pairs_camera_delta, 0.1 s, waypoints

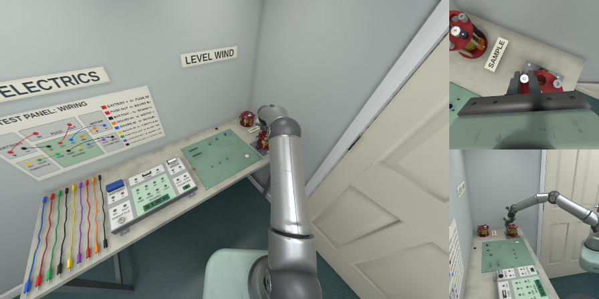R 273 -139 1003, 26 25 93, 88 34 -34, 16. Head 2 45. Camera 718, 0 -70 -71

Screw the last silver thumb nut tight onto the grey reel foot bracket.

position x=+0 y=-1 z=+0 rotation rx=+0.3 ry=+24.7 rz=+25.1 grip=-16 | head pan=-0.3 tilt=-0.2
